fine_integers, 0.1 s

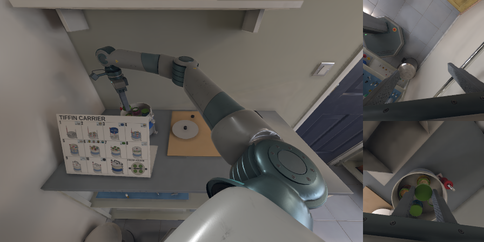R 743 -235 1067, 0 0 -100, 98 -18 0, 45. L 199 556 1193, 0 0 -100, 0 100 0, 128. Base. Head -45 41. Camera 114 -56 1463, 53 -53 -66, -70 -71 0
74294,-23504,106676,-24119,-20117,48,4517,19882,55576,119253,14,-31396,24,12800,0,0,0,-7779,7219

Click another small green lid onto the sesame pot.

74518,-22837,106696,-24112,-20111,-36,3542,19844,55491,119300,15,-31410,11,12800,13,1,3,-7772,7218
